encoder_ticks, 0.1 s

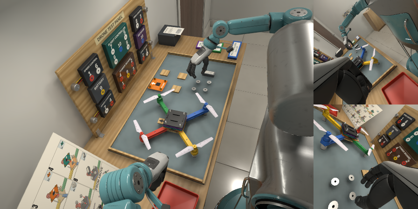R joints 125 84 -116 105 112 -52 -37, 498 -377 79, 1 0 -100, 65 76 0, 32, tips 15 23 124, 24 70 126, 6 70 126. L joints 134 71 -105 128 124 -62 -33, 396 194 182, 0 0 -100, -8 100 0, 0, tips 21 -44 80, 17 -47 124, 6 -43 74. Torso joints 171. Base. Camera 234 378 778, 38 -54 -75, -88 -47 -11
3474,3003,725,3246,3317,1459,1628,32,15,23,124,24,70,126,6,70,126,3571,2854,853,3507,3456,1347,1675,0,21,-44,80,17,-47,124,6,-43,74,171,0,0,2048

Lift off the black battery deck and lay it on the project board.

3508,3012,755,3336,3189,1448,1888,48,15,13,124,24,81,126,6,81,125,3571,2854,853,3507,3456,1347,1675,0,22,-44,80,17,-48,125,6,-43,74,171,0,0,2048
